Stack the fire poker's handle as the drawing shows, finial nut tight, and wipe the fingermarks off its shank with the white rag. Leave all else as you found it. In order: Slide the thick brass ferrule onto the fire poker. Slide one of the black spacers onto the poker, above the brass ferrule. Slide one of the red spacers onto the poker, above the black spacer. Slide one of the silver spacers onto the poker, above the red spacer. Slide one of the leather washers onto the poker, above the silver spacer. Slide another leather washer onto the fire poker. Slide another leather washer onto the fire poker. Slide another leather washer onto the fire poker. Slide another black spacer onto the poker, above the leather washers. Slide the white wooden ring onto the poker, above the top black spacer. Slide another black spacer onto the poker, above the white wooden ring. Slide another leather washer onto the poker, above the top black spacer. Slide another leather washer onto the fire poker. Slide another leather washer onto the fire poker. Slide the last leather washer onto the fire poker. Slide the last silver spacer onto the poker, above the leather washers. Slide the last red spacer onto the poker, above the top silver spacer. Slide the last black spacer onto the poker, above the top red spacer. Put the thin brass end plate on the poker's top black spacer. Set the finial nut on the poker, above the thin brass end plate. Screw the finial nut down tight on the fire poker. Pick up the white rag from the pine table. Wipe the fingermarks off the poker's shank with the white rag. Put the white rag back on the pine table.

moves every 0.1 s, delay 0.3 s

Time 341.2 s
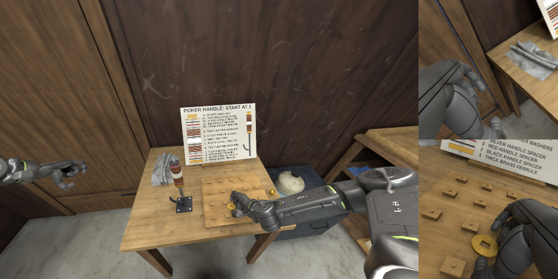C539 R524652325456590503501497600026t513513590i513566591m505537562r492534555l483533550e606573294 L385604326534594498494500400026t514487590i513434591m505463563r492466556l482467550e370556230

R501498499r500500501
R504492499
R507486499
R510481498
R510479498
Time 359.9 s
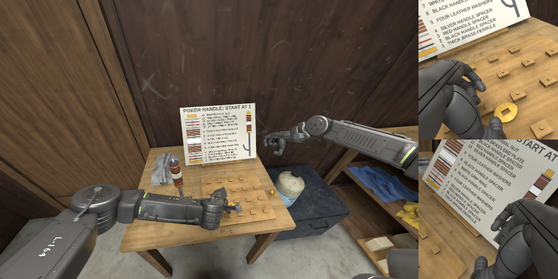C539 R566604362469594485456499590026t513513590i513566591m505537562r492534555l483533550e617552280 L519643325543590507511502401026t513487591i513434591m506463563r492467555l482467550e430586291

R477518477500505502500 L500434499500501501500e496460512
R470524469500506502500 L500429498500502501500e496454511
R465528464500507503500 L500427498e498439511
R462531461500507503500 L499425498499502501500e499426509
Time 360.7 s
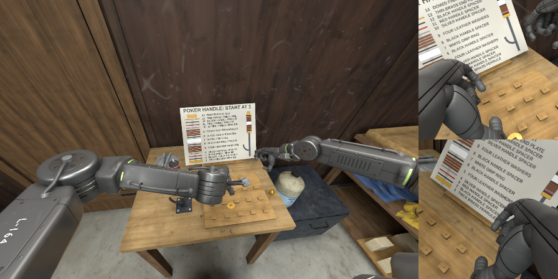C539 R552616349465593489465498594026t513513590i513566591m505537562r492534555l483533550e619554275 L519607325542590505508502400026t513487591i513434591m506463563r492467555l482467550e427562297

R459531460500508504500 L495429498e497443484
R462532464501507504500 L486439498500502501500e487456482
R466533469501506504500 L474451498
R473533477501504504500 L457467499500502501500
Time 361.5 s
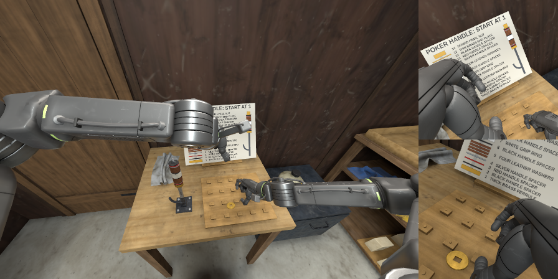C539 R529637328457590493479497598026t513513590i513566591m505537562r492534555l483533550e615563282 L510568325541591504505502400026t513487591i513434591m506463563r492467555l482467550e420527289

L426500498500501502500
L426500498
L425501498499502501500
L425501499499502501500
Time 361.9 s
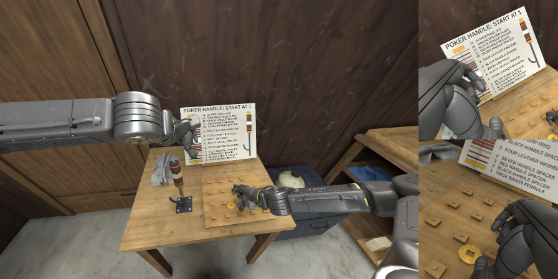C539 R527643326456590494480497598026t513513590i513566591m505537562r492534555l483533550e613567285 L488567325540592503504502400026t513487591i513434591m506463563r492467555l482467550e401529279

L425501499
L425501499500501502500
L426500498500501502500
L426500498
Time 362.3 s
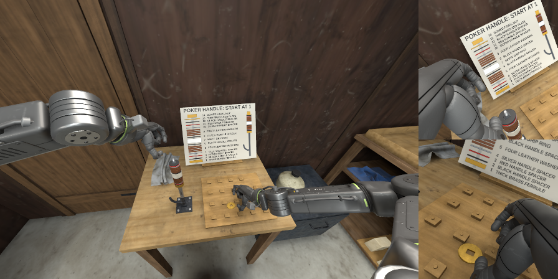C539 R527643326456590494480497598026t513513590i513566591m505537562r492534555l483533550e613568285 L465567325539592502502501400026t513487591i513434591m506463563r492467555l482467550e384536264

L426500499499501501500
L426500499499502501500
L426500499
L426499499500502502500
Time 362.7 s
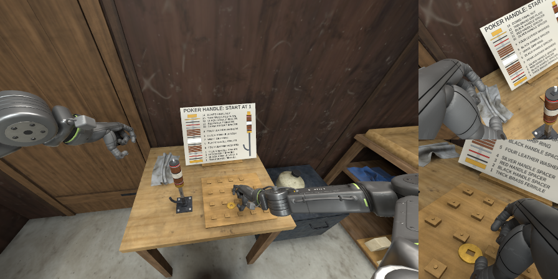C539 R527643326456590494480497598026t513513590i513566591m505537562r492534555l483533550e613568285 L441567325538592501500501400026t513487591i513434591m506463563r492467555l482467550e375543248

R500500499 L427500498
L427499498e497504481
L428501498500501502500e498502487
L434507499e499502491
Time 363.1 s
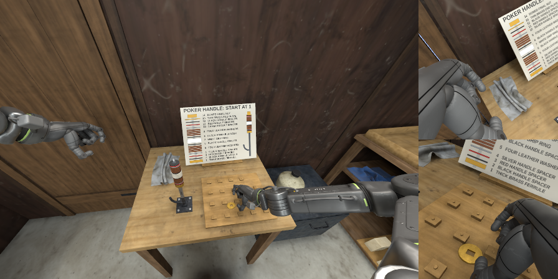C539 R527643327456590494480497598026t513513590i513566591m505537562r492534555l483533550e613568285 L417567326538593500498500400026t513487591i513434591m506463563r492467555l482467550e371547237

L443516499500501502500
L458531499500501502500
L473545499500502502500
L486558499
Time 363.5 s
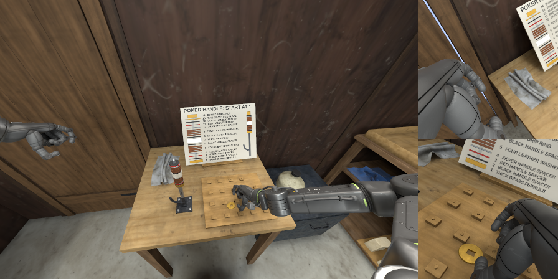C539 R527643327456590494480497598026t513513590i513566591m505537562r492534555l483533550e613568286 L395568326536593499497500400026t513487591i513434591m506463563r492467555l482467550e371549232

L494565499
L498565499500501501500
L500559498
L501546498
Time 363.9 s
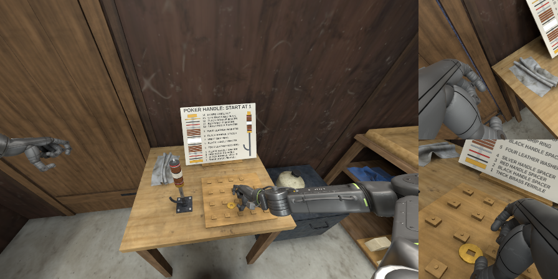C539 R527643326456590494480497598026t513513590i513566591m505537562r492534555l483533550e613568286 L385583326535594498495500400026t513487591i513434591m506463563r492467555l482467550e370551230

L501532499
L501518499500500501500
hold
hold
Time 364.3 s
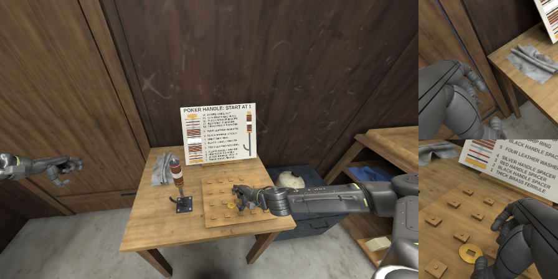C539 R527643326456590494480497598026t513513590i513566591m505537562r492534555l483533550e614568285 L385601326535594498494500400026t513487591i513434591m506463563r492467555l482467550e370555229

hold
hold
hold
hold
R501500500 L501499499
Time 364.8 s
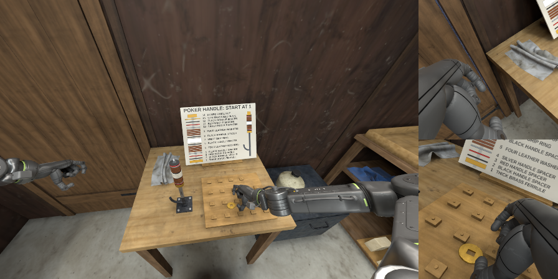C539 R527643326456590494480497598026t513513590i513566591m505537562r492534555l483533550e613568286 L385604326534594498494500400026t513487591i513434591m506463563r492467555l482467550e370556230

L502499499
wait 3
R500502499
R499504498
R497509498
R495514497
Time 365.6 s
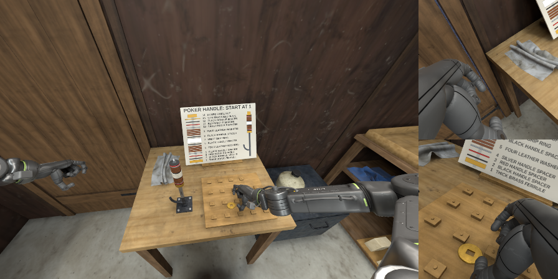C539 R527643327456590494480497598026t513513590i513566591m505537562r492534555l483533550e613568286 L385604326534594498494500400026t513487591i513434591m506463563r492467555l482467550e370556230

R493518497500501499500
R492519497
R493516497
R494513498500500500500
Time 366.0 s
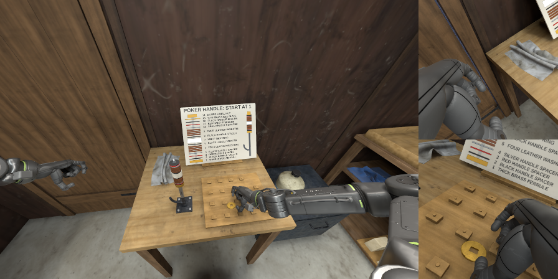C539 R526646326456590494480497598026t513513590i513566591m505537562r492534555l483533550e612569286 L385604326534594498494500400026t513487591i513434591m506463563r492467555l482467550e370556230

R496508498
R498505499
Rr500500501
hold
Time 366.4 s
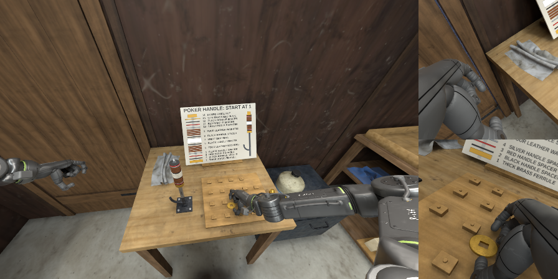C539 R524652326457590494481497598026t513513590i513566591m505537562r492534555l483533550e610573289 L385604326534594498494500400026t513487591i513434591m506463563r492467555l482467550e370556230

hold
R500501498
R501498498r499500502
R504493499
R507486500r500500502
R509481500r500500501
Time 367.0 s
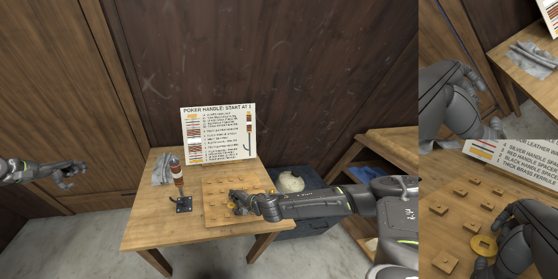C539 R524652326457590494481497598026t513513590i513566591m505537562r492534554l483533550e609574289 L385604326534594498494500400026t513487591i513434591m506463563r492467555l482467550e370556230

R510479500r500500499
R508483500r500500499e508486494
R506488500e504488498
R504493500e502493499
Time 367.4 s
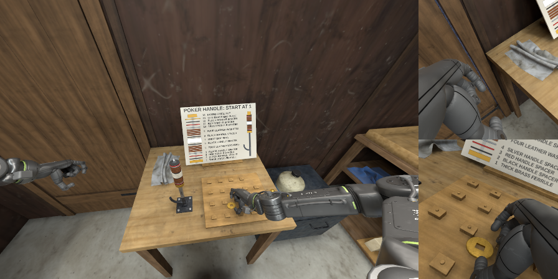C539 R526649326457590494481498598026t513513590i513566591m505537562r492534556l482533550e611571287 L385604326534594498494500400026t513487591i513434591m506463563r492467555l482467550e370556229

R502496500
hold
hold
hold
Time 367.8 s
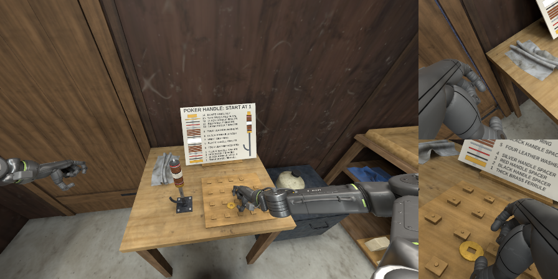C539 R528644326457590494481497598026t513513590i513566591m505537562r492534556l482533550e613568286 L385604326534594498494500400026t513487591i513434591m506463563r492467555l482467550e370556230

R500502499
R498504499
R496509498
R493514498500499500500
R492517498
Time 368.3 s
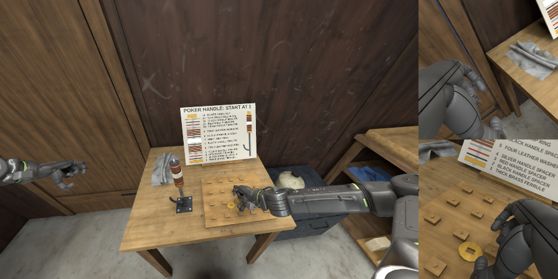C539 R528644326457590494480497598026t513513590i513566591m505537562r492534556l482533550e613568286 L385604326534594498494500400026t513487591i513434591m506463563r492467555l482467550e370556230

R492518498
R493516498
R494512498
R496508498
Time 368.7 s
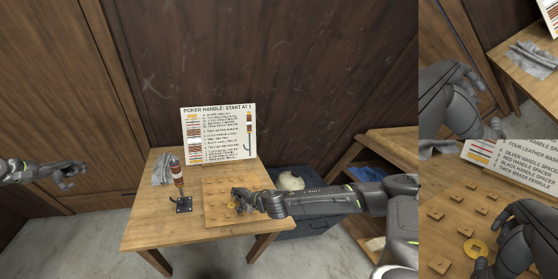C539 R526648326457590493480498598026t513513590i513566591m505537562r492534556l482533550e611570288 L385604326534594498494500400026t513487591i513434591m506463563r492467555l482467550e370556230

hold
R498504498
hold
hold
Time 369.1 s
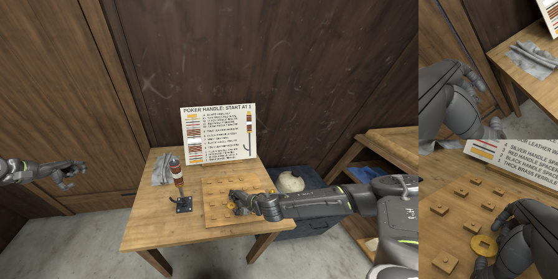C539 R524652326457590494480497598026t513513590i513566591m505537562r492534555l482533550e609573289 L385604326534594498494500400026t513487591i513434591m506463563r492467555l482467550e370556230

R499502498
R501499498r500500502
R504493499
R507487499499500501500
R509481500
R510479500
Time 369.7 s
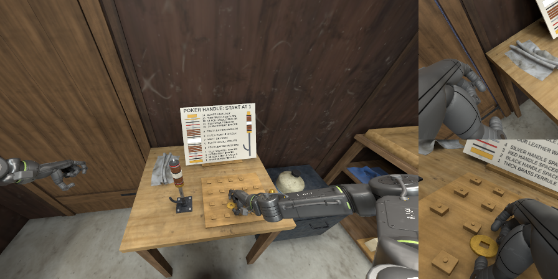C539 R524652326457590494480497598026t513513590i513566591m505537562r492534555l482533550e609573290 L385604326534594498494500400026t513487591i513434591m506463563r492467555l482467550e370556230

R509482501r500500499
R506487501
hold
hold
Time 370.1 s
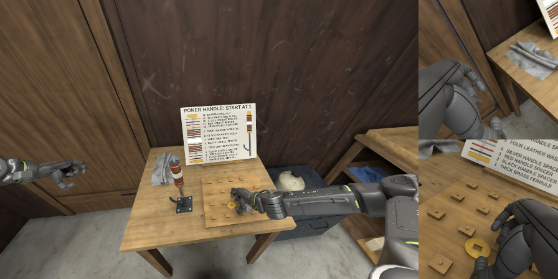C539 R526647326457590493480498598026t513513590i513566591m505537562r492534556l482533550e612570287 L385604326534594498494500400026t513487591i513434591m506463563r492467555l482467550e370556230

hold
R501499499
hold
hold
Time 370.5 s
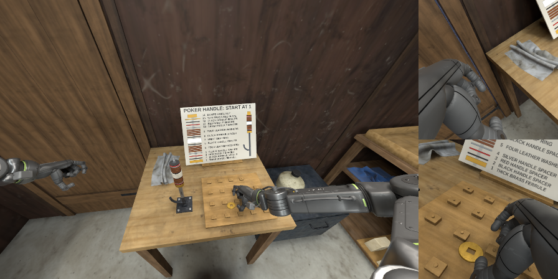C539 R528644326457590493480498598026t513513590i513566591m505537562r492534555l482533550e613568286 L385604326534594498494500400026t513487591i513434591m506463563r492467555l482467550e370556230

R500502499
R498504498
R496509498
R494513497
R492517498e490511510
R492518498e489511511
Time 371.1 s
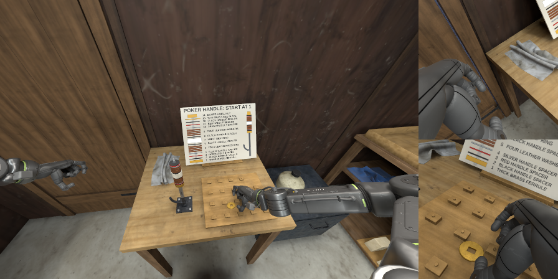C539 R527645326457590493480498598026t513513590i513566591m505537562r492534555l482533550e613568286 L385604326534594498494500400026t513487591i513434591m506463563r492467555l482467550e370556230

R493515498
R495512498
R496508498
hold
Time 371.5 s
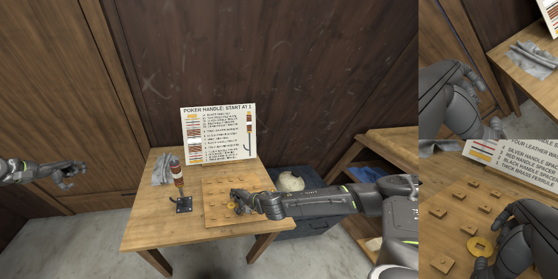C539 R525650326457590493480498598026t513513590i513566591m505537562r492534555l482533550e611571288 L385604326534594498494500400026t513487591i513434591m506463563r492467555l482467550e370556230

Rr500500501
hold
hold
R500502498r500500502
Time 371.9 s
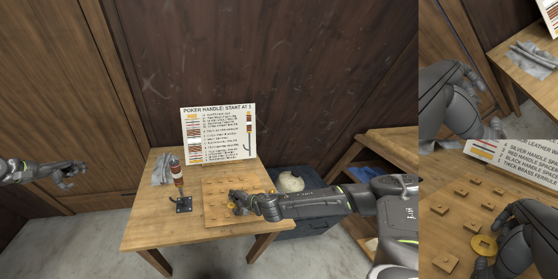C539 R524652326457590494480497598026t513513590i513566591m505537562r492534554l482533550e609573290 L385604326534594498494500400026t513487591i513434591m506463563r492467555l482467550e370556230

R501499498499500501500
R504493499
R507487500
R509481501
R510479500
R509483500r500500499
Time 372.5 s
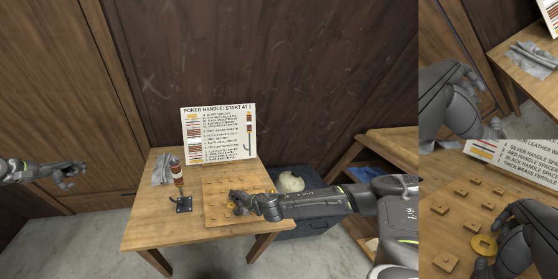C539 R524651326457590493480498598026t513513590i513566591m505537562r492534556l483533550e610573289 L385604326534594498494500400026t513487591i513434591m506463563r492467555l482467550e370556230

R506487500
hold
R502496500
hold
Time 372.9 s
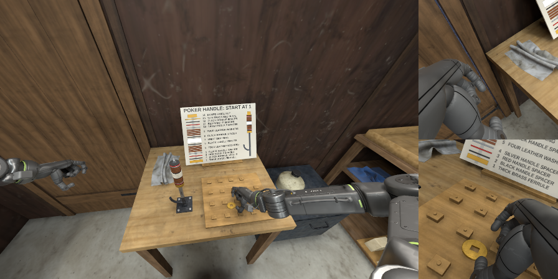C539 R527646326457590493480498598026t513513590i513566591m505537562r492534556l483533550e613569286 L385604326534594498494500400026t513487591i513434591m506463563r492467555l482467550e370556230

R501499499
hold
hold
R499501499500500498500
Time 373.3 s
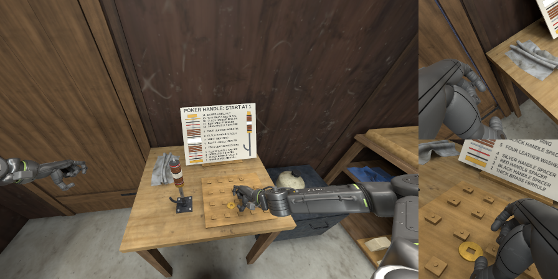C539 R528644326457590493480498598026t513513590i513566591m505537562r492534555l483533550e614568285 L385604326534594498494500400026t513487591i513434591m506463563r492467555l482467550e370556230

R498502498501500496500
R495506498502500493500
R493510497502501490500
R491515497502501490500
R491517497502501492500
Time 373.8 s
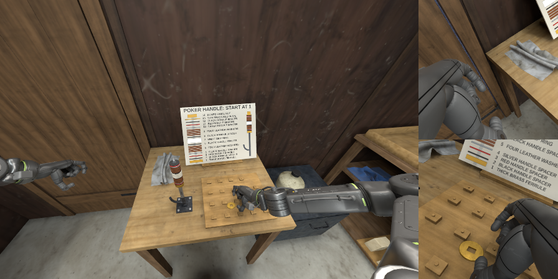C539 R527644326459591493480498598026t513513590i513566591m505537562r492534555l483533550e613568286 L385604326534594498494500400026t513487591i513434591m506463563r492467555l482467550e370556230

R493517498e485510514
R495515498501500497500
R497511498 L501499499
R499507499
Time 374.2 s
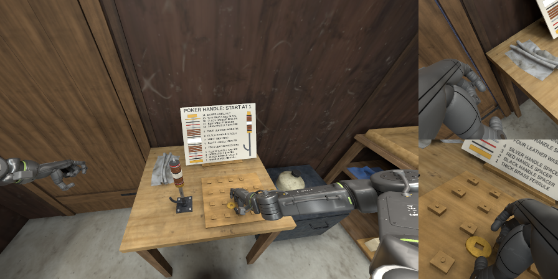C539 R525649325468595496481498598026t513513590i513566591m505537562r492534555l483533550e609571291 L385604326534594498494500400026t513487591i513434591m506463563r492467555l482467550e370556230

R499503499
hold
hold
Rt501502500i501497500
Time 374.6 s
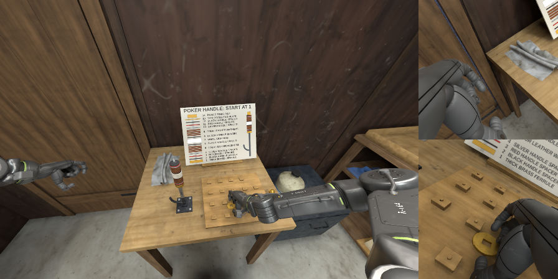C539 R524653325470595496480498598026t513513590i513566591m505537562r492534555l483533550e606573293 L385604326534594498494500400026t513487591i513434591m506463563r492467555l482467550e370556230

Rt501504500i501495500
hold
Ri500495500
Ri500495500
Rt500502500i500495500
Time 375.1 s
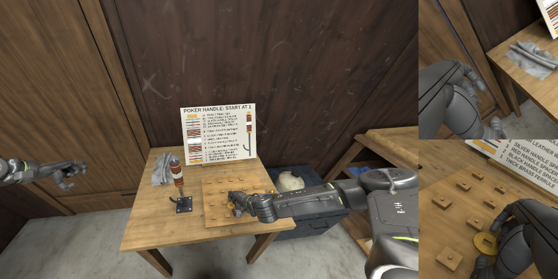C539 R524653325470595496480498598022t514515590i514562591m505537562r492534555l483533550e606573294 L385604326534594498494500400026t513487591i513434591m506463563r492467555l482467550e370557230

Rt500503500i501495500
Rt500504500i501495500
Rt500502501i500499500
Rt499502500i500498499m500500499l500500499
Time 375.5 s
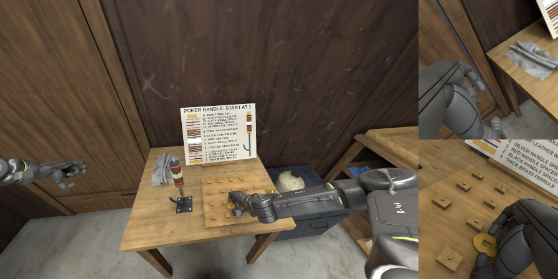C539 R524653325470595496481498598017t514517590i514557591m505537562r492534555l483533550e606573294 L385604326534594498494500400026t513487591i513434591m506463563r492467555l482467550e370557230

Rt499503499i500496498m500500497r500500497l500500498
R501499500
R501496500t500502499m500500497l500500498
R501490499m500500497r500500498l500500498
R500485499i501496499r500500498
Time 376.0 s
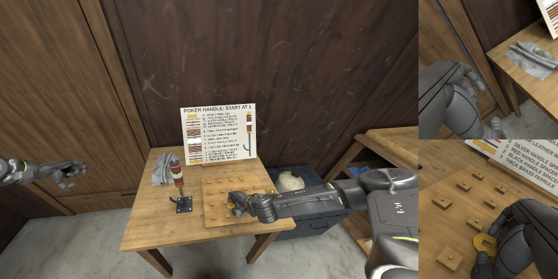C539 R524653325470595496480498598015t514519590i514556592m505537561r492534555l482533549e606573294 L385604326534594498494500400026t513487591i513434591m506463563r492467555l482467550e370557230

R499481502t499500500i500497499m500500498l500501498
R498482505501500501500r500501499
R497488509
R496495512t500503499i501496499
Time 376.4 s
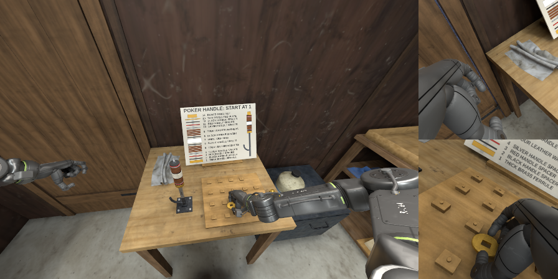C539 R524650325470595496481498598015t514519590i514556592m505537557r492534551l482533547e607572293 L385604326534594498494500400026t513487591i513434591m506463563r492467555l482467550e370556229

R496501512
R497504509
hold
R500502502
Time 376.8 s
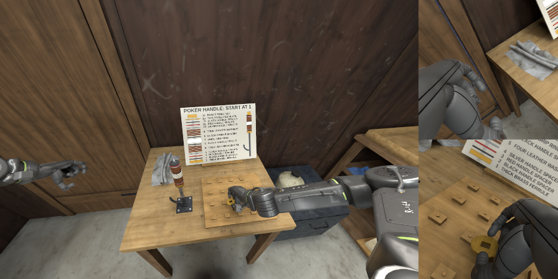C539 R523646328469595497481497598015t514519591i514556592m505537556r492534550l482534546e607570294 L385604326534594498494500400026t513487591i513434591m506463563r492467555l482467550e370556230

hold
hold
hold
R499500499500500501500
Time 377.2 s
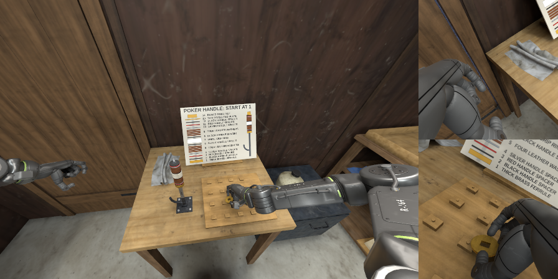C539 R522647330469595497481497598014t514520591i515556592m505537556r492535550l482534546e605571295 L385604326534594498494500400026t513487591i513434591m506463563r492467555l482467550e370556229

R497500498500500502500
R493500497499500504500
R490500497498500506500
R489501496498500507500
R490502496498500507500
R493503497499500505500e497504502
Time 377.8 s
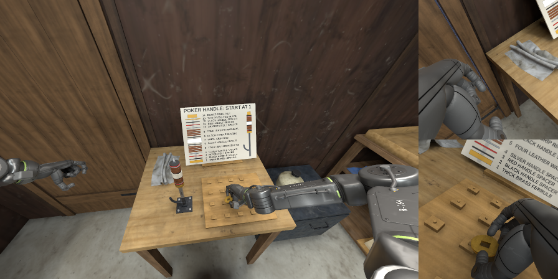C539 R521648330467594496481497598014t514520591i515556592m505537556r492535550l482534546e605571295 L385604326534594498494500400026t513487591i513434591m506463563r492467555l482467550e370556230

R496504498e497502503
R499505499
R500504499
R501504499
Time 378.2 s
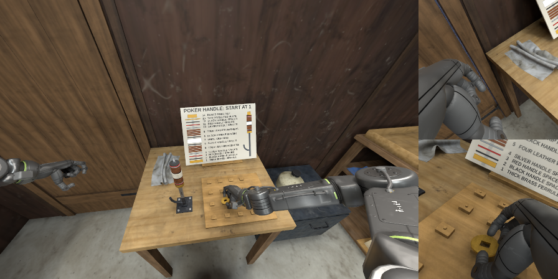C539 R517648329461592494481498598014t514520591i515556592m505537556r492535550l482534546e604573295 L385604326534594498494500400026t513487591i513434591m506463563r492467555l482467550e370556230

hold
hold
hold
Rt500501499i500497499m500500501
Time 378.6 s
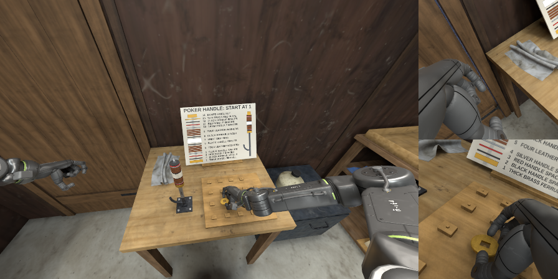C539 R517650329460591494481498598014t514520591i515556592m505537556r492535550l482534546e604574296 L385604326534594498494500400026t513487591i513434591m506463563r492467555l482467550e370556230

Ri500499500m500500501
Rt500499500i500501500m500500499
Rt500498500m500500499
Rt500497500i500502500
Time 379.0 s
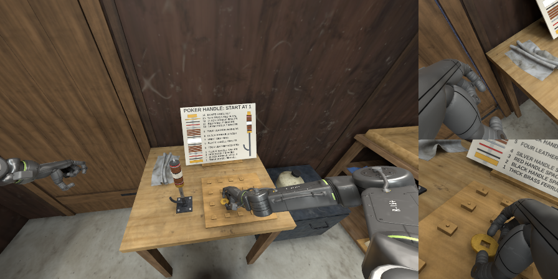C539 R517650329460591494481498598014t514520591i515556592m505537557r492535550l482534546e604574296 L385604326534594498494500400026t513487591i513434591m506463563r492467555l482467550e370556230

Rt500497500i500503500
Rt499496500i499507499m500500502r500500502l500500501
Rt499498500i499505499m500500504r500499502
Rm500500505r500499503l500500501
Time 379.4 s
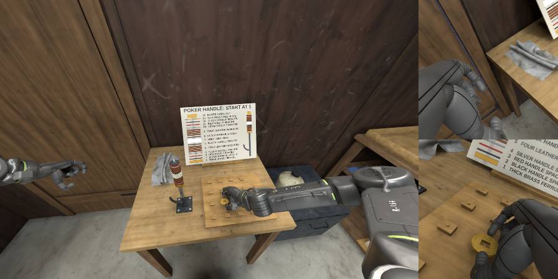C539 R517650329460591494481498598017t514518591i515557592m505537556r492535550l482534546e604574296 L385604326534594498494500400026t513487591i513434591m506463563r492467555l482467550e370556230

Rl500500501
Rm500500502r500500502l500500501
R500501499501500499500l500500501
R500503499501500498500m500500501r500500502l501499503
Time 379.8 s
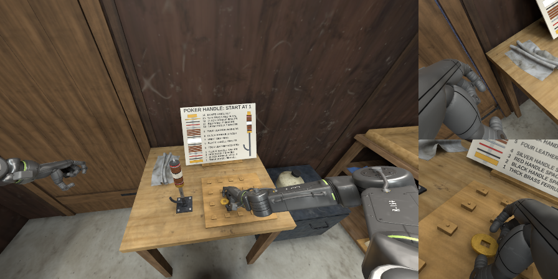C539 R517650329460591494481498598023t514515591i514563592m505537560r492534553l482534546e604574296 L385604326534594498494500400026t513487591i513434591m506463563r492467555l482467550e370556230

R499505499501500497500
R499505499501500496500l500500501
Rl500500501
hold
